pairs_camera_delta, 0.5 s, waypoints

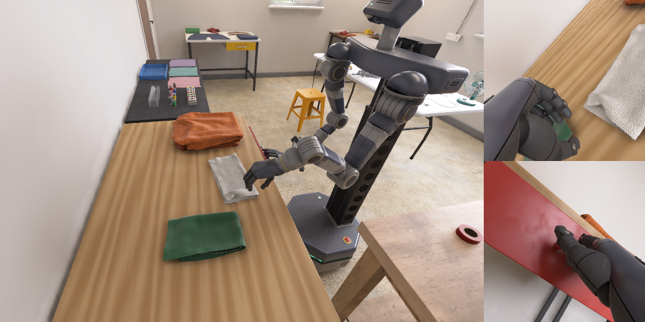R 140 18 1343, -87 47 13, -44 -63 -64, 0, tips 64 96 80, 23 83 106, 5 84 111, -13 82 107, -36 112 96. L 55 85 828, -21 75 62, 97 25 3, 28, tips 15 -25 124, 21 -68 125, 4 -69 125, -13 -69 122, -28 -70 110. Base. Camera 1507, 4 -78 -62

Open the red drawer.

R: position x=+58 y=-5 z=+12 rotation rx=-0.3 ry=-0.3 rz=+0.8 thumb thumb_x=+0 thumb_y=+0 thumb_z=-1 index index_x=+0 index_y=-2 index_z=-1 middle middle_x=+0 middle_y=+0 middle_z=+0 ring ring_x=+0 ring_y=-4 ring_z=-1 little little_x=+1 little_y=-2 little_z=+2 | L: position x=+0 y=+0 z=+0 rotation rx=-0.1 ry=+0.0 rz=+0.1 grip=+1 thumb thumb_x=+0 thumb_y=+0 thumb_z=+0 index index_x=+0 index_y=-1 index_z=+0 middle middle_x=+0 middle_y=+0 middle_z=+0 ring ring_x=+0 ring_y=+0 ring_z=+0 little little_x=+0 little_y=+0 little_z=+0 | base forward=+0 left=+0 turn_left=+0.0
